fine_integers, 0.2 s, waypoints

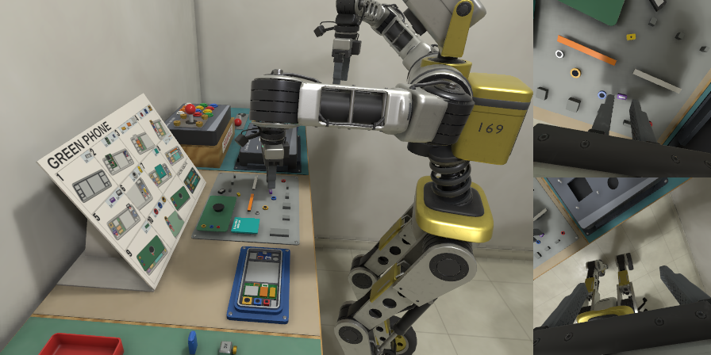R 299 -165 272, 0 0 -100, 0 -100 0, 110. L 412 111 38, 1 0 -100, 47 -88 0, 25. Base. Camera 118 894 496, 32 -82 -47, -93 -37 2
29893,-16539,27154,-31408,6,0,11000,41150,11131,3774,30470,7530,71,2500,0,0,0

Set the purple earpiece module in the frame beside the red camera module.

29894,-16536,27151,-31409,5,-1,11000,41127,11228,2674,30471,7530,74,2500,-9,2,4
